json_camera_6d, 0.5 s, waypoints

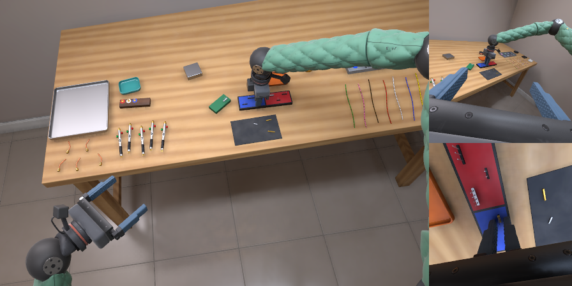R 161 -158 1308, 2 51 86, 9 86 -51, 13. L -212 125 841, 68 -59 44, 73 50 -46, 110. Camera 1089, -7 -50 -86
{"right": {"position": [0.161, -0.158, 1.308], "rotation": [0.995, -0.092, 0.027, 0.093, 0.857, -0.506], "gripper": 0.013}, "left": {"position": [-0.212, 0.125, 0.841], "rotation": [-0.048, -0.632, -0.773, 0.732, 0.504, -0.457], "gripper": 0.110}}

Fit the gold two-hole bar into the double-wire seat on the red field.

{"right": {"position": [0.161, -0.158, 1.307], "rotation": [0.995, -0.091, 0.028, 0.092, 0.856, -0.508], "gripper": 0.006}, "left": {"position": [-0.212, 0.125, 0.841], "rotation": [-0.047, -0.632, -0.773, 0.733, 0.504, -0.457], "gripper": 0.110}}
